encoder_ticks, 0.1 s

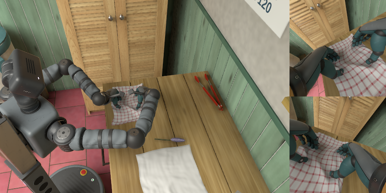R joints 98 59 -102 84 126 -52 -22, 501 -194 867, -15 28 -95, 77 63 7, 73, tips 16 1 124, 21 89 125, 4 89 125, -12 91 121, -27 92 108. L joints 98 -12 -97 91 58 -105 145, 426 -125 869, 26 -20 -95, -77 -64 -7, 37, tips 15 -21 124, 21 -74 125, 4 -73 125, -12 -77 122, -28 -71 109. Torso joints 603. Camera -163 -738 1879, 53 39 -75, 60 -80 0
3161,2723,889,2998,3484,1459,1793,73,16,1,124,21,89,125,4,89,125,-12,91,121,-27,92,108,3158,1917,949,3089,2714,857,3700,37,15,-21,124,21,-74,125,4,-73,125,-12,-77,122,-28,-71,109,603

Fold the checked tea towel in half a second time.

3157,2722,889,2996,3486,1460,1788,71,13,4,125,21,90,125,4,90,125,-13,89,122,-27,92,108,3149,1918,951,3088,2709,859,3700,37,15,-21,124,21,-74,125,4,-73,125,-12,-76,122,-28,-71,109,603
